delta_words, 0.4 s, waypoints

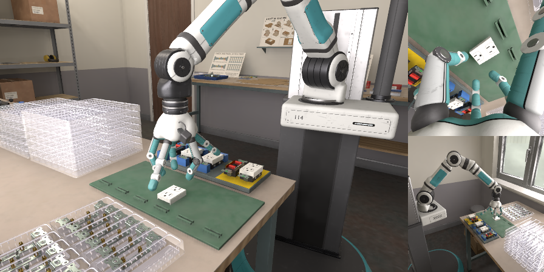R -65 287 619, 0 100 1, -80 0 60, 58, tips 0 -37 146, 118 -38 124, 22 30 146, -22 29 146, -119 -38 123. Base. Camera 1103, 0 30 95, 100 0 0

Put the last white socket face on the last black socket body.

R left 15 down 17 near 25 tipaway 0 open 1t500500500i501500499m500501500r500500500l499500499 B500500500
